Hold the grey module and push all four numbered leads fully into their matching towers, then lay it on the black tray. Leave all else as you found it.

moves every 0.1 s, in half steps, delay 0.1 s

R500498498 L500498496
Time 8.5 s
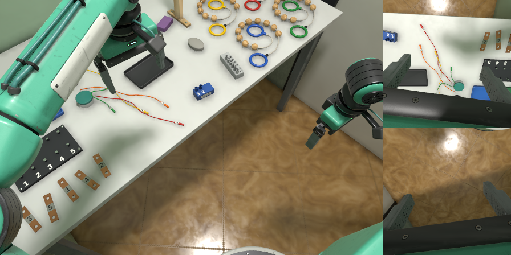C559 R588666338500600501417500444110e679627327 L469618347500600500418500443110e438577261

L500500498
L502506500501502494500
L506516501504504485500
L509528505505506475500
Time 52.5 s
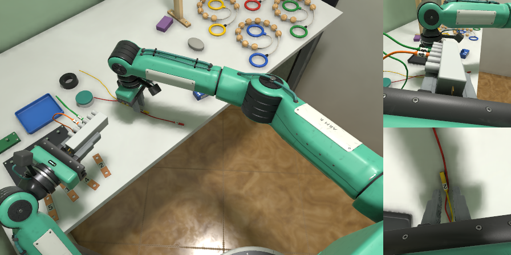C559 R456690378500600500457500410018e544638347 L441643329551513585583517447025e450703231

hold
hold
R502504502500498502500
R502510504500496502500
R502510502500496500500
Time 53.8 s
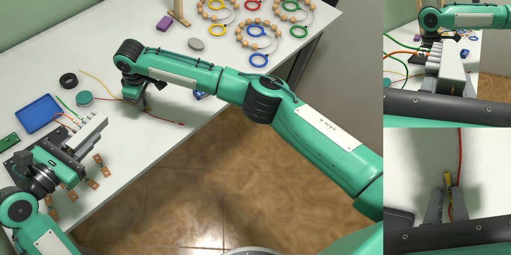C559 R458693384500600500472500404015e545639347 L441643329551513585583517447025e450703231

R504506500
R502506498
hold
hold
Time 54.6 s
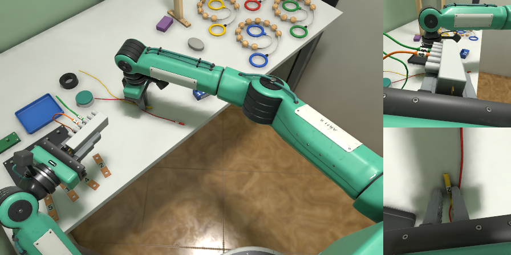C559 R459693384500600500472500404015e545639347 L441643328551513585583517447025e450703231

hold
hold
hold
hold
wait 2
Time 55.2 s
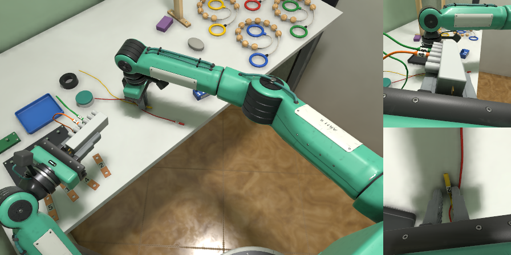C559 R459693384500600500472500404015e545639347 L441643328551513585583517447025e450703231

hold
hold
hold
hold
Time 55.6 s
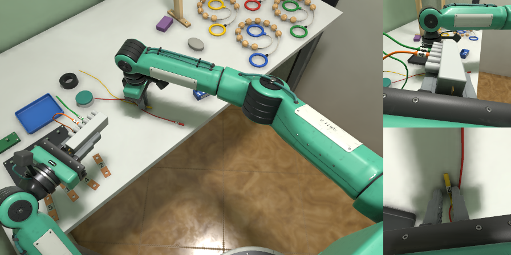C559 R459693384500600500472500404015e545639347 L441643328551513585583517447025e450703231

hold
hold
hold
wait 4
R506498497
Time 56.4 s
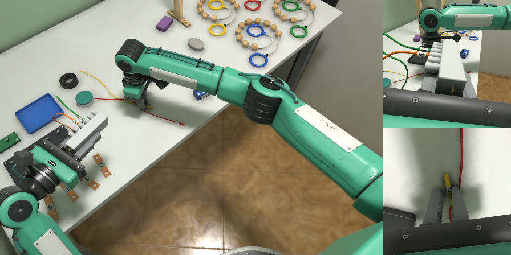C559 R458693384500600500472500404015e545639347 L441643328551513585583517447025e450703231

R512494497
R522494495
R527496493
R522500495
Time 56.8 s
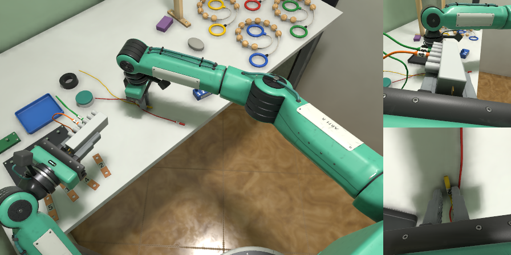C559 R460693383500600500472500404015e548640349 L441643329552513585583517447025e450704231

R510504497
R496504499
R486500500
R480498500
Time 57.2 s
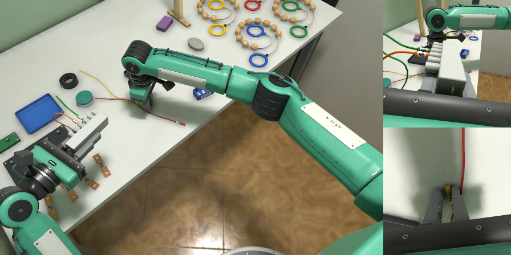C559 R463694383500600500472500404015e550641350 L441643329551514585583517447025e450703231

R482498502
R490498501
R498498500
hold
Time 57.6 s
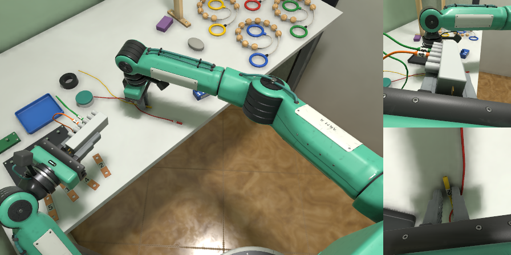C559 R459694384500600500472500404015e545640347 L441643329551513585583517447025e450703231

hold
hold
hold
hold
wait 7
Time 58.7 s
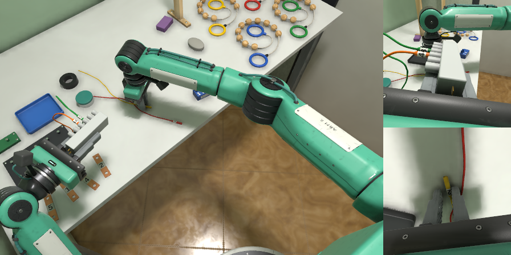C559 R459694384500600500472500404015e545640347 L441643329551513585583517447025e450703231

hold
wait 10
R500498498
R498498498500500500485
hold
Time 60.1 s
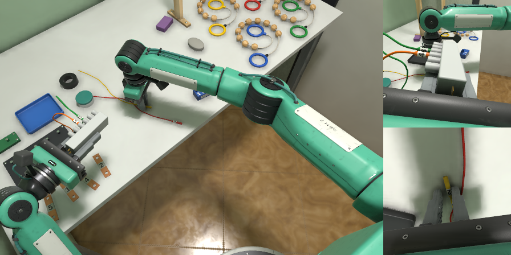C559 R458694384500600500472500404015e545640347 L441643329551513585583517447025e450703231

R502500500
hold
R502498500
R502488500
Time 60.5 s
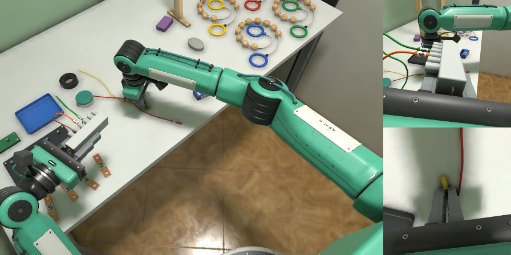C559 R458694384500600500472500404005e544639347 L441643328551513585583517447025e450703231

R502474500
R499454494498500502500
R496436486495500505500
R485420476487504510500
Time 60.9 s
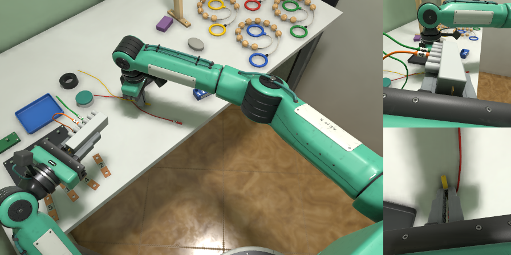C559 R458689383499600499472499404005e544637347 L441643329551513585583517447025e450703231

R473414461478506517500e492468497
R463410446471508524500e492474499
R458410439465508527500e487480496
R454410435463508527500
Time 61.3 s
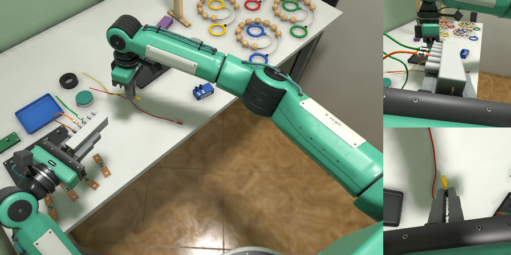C559 R451671375487598485469481407005e544631348 L441643328551513585583517447025e450703231

R451408433461510527500
R451408433459510527500
R454408435459508527500
R458414437461508525500
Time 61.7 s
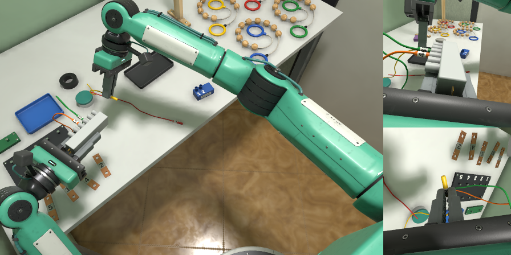C559 R440651361466585459470449419005e541629346 L441643329551513585583517447025e450703231

R462424438465506523500
R471446445472504518500
R482468452481504512500
R491494461489502507500e502522500
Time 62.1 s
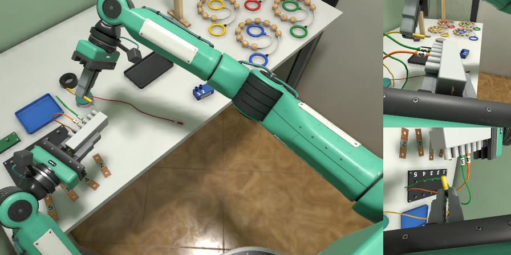C559 R431636348451565442477426437005e538631344 L441643328551513585583517447025e450703231

R498508470
R502510480
R502508486
hold
